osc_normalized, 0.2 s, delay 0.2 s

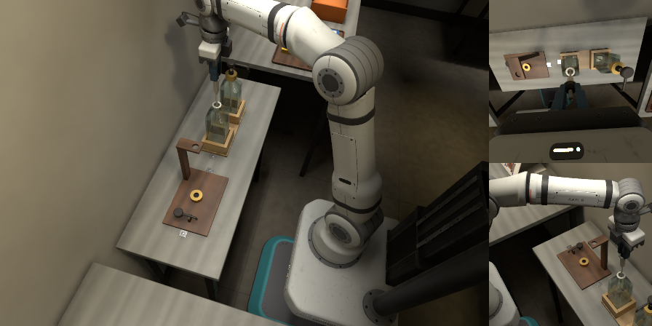R 522 -270 332, 0 0 -100, 0 -100 0, 17. Camera 269 402 948, 12 -54 -83, -96 -28 5

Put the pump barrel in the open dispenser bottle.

[0.001, 0.001, -0.126, 0.000, 0.000, 0.000, 0.82]
